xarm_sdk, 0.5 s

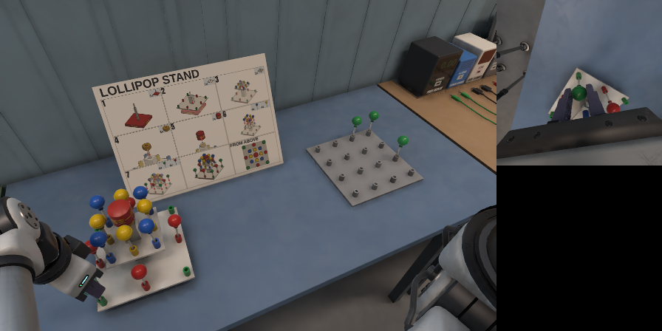R 652 348 105, 7 -11 -99, 88 47 1, 27. Base. Camera 299 259 636, 56 -42 -72, -61 -79 -2
arm.set_servo_cartesian([652.5, 347.7, 104.9, 179.5, 7.7, 117.9])
arm.set_gripper_position(206)
base.move(0.0, 0.0, 0.0)

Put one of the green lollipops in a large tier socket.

arm.set_servo_cartesian([652.5, 347.6, 104.2, 179.4, 7.7, 117.9])
arm.set_gripper_position(322)
base.move(-0.1, 0.0, 0.0)
